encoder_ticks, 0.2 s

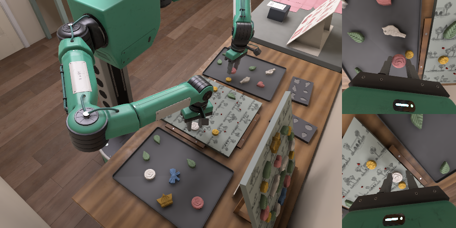R joints 89 39 -98 110 -94 82 -75, 536 -145 56, 0 -1 -100, -56 -83 0, 38. L joints 103 55 -115 117 90 -73 48, 506 266 52, 0 0 -100, -23 -97 0, 40. Torso joints 612. Base. Camera 779 -651 810, -37 52 -77, 82 58 0
3065,2491,934,3295,983,2986,1198,38,3218,2669,735,3382,3067,1216,2591,40,612,0,0,2048

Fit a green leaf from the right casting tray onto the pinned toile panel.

3072,2539,936,3265,993,2988,1045,38,3217,2593,749,3365,3086,1216,2684,30,612,0,0,2048
